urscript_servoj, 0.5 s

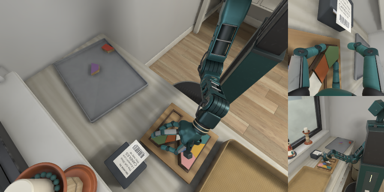R joints -106 27 93 -14 -79 113, 67 556 63, 67 44 -59, 73 -55 41, 69, tips 0 -40 152, 38 22 153, -39 22 154. Torso joints 581. Base. Camera 48 712 677, 26 -40 -88, -84 -55 0
servoj([-1.8446, 0.4753, 1.6249, -0.2409, -1.3708, 1.9670])
rq_move(135)
set_thumb([0.000, -0.040, 0.152])
set_index([0.038, 0.022, 0.153])
set_middle([-0.039, 0.022, 0.154])
set_torso([0.581])
set_base([0.000, 0.000, 0.0000])

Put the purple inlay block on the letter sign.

servoj([-1.8446, 0.4928, 1.6513, -0.2392, -1.4133, 1.9565])
rq_move(152)
set_thumb([0.000, -0.038, 0.152])
set_index([0.033, 0.019, 0.153])
set_middle([-0.033, 0.019, 0.153])
